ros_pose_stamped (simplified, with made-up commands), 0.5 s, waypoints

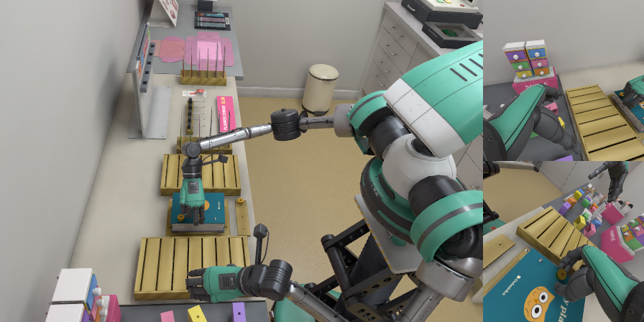R 563 -193 35, -1 0 -100, 1 100 0, 28, tips 15 25 124, 24 69 126, 6 69 125, -10 40 66, -21 39 59. L 547 114 171, 1 -56 -83, -100 0 -1, 96, tips 15 12 123, 21 -106 124, 4 -106 125, -13 -107 122, -28 -104 102. Base. Camera 640 632 1001, -18 -73 -65, -98 16 9
right_pose: {position: {x: 0.5629, y: -0.1930, z: 0.0345}, orientation: {x: -0.007, y: -1.000, z: 0.001, w: 0.005}}
right_gripper: {position: 0.0283}
right_thumb: {thumb_x: 0.0150, thumb_y: 0.0254, thumb_z: 0.1241}
right_index: {index_x: 0.0237, index_y: 0.0687, index_z: 0.1257}
right_middle: {middle_x: 0.0064, middle_y: 0.0687, middle_z: 0.1251}
right_ring: {ring_x: -0.0100, ring_y: 0.0399, ring_z: 0.0660}
right_little: {little_x: -0.0213, little_y: 0.0391, little_z: 0.0594}
left_pose: {position: {x: 0.5470, y: 0.1141, z: 0.1707}, orientation: {x: 0.675, y: -0.678, z: 0.209, w: 0.204}}
left_gripper: {position: 0.0960}
left_thumb: {thumb_x: 0.0150, thumb_y: 0.0120, thumb_z: 0.1231}
left_index: {index_x: 0.0211, index_y: -0.1057, index_z: 0.1242}
left_middle: {middle_x: 0.0040, middle_y: -0.1062, middle_z: 0.1253}
left_ring: {ring_x: -0.0126, ring_y: -0.1069, ring_z: 0.1215}
left_little: {little_x: -0.0281, little_y: -0.1044, little_z: 0.1022}
base: {forward: 0.0000, left: 0.0000, turn_left: 0.000}

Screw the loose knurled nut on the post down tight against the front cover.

right_pose: {position: {x: 0.5606, y: -0.1929, z: 0.0346}, orientation: {x: -0.110, y: -0.994, z: 0.001, w: 0.006}}
right_gripper: {position: 0.0186}
right_thumb: {thumb_x: 0.0150, thumb_y: 0.0324, thumb_z: 0.1242}
right_index: {index_x: 0.0237, index_y: 0.0668, index_z: 0.1251}
right_middle: {middle_x: 0.0054, middle_y: 0.0652, middle_z: 0.1253}
right_ring: {ring_x: -0.0096, ring_y: 0.0398, ring_z: 0.0661}
right_little: {little_x: -0.0209, little_y: 0.0393, little_z: 0.0600}
left_pose: {position: {x: 0.5472, y: 0.1142, z: 0.1705}, orientation: {x: 0.675, y: -0.678, z: 0.209, w: 0.204}}
base: {forward: 0.0000, left: -0.0001, turn_left: 0.000}
